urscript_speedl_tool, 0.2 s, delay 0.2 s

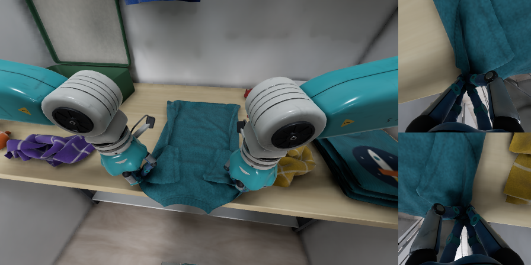R 100 312 164, 1 100 9, 74 5 -67, 5, tips 0 -12 119, 11 0 129, 0 6 128, -2 0 126. L -150 314 193, 1 100 10, 95 -4 31, 3, tips 0 12 118, 5 0 127, 0 -4 127, -5 0 122. Base. Head 5 42. Camera 1145, 0 67 74, 100 0 0

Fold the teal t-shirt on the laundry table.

speedl(in_tool([-0.012, 0.012, 0.007, -0.02, -0.02, 0.00]), a=5) # right
rq_move(255) # right
set_thumb([0.000, 0.000, 0.000]) # right
set_index([0.000, 0.000, 0.000]) # right
set_middle([0.000, 0.000, 0.000]) # right
set_ring([0.000, 0.000, 0.000]) # right
speedl(in_tool([-0.016, -0.009, 0.003, 0.01, -0.01, 0.00]), a=5) # left
rq_move(255) # left
set_thumb([0.000, 0.000, 0.000]) # left
set_index([0.000, 0.000, 0.000]) # left
set_middle([0.000, 0.000, 0.000]) # left
set_ring([0.000, 0.000, 0.000]) # left
set_base([0.000, 0.000, 0.00])
set_head([0.00, 0.00])
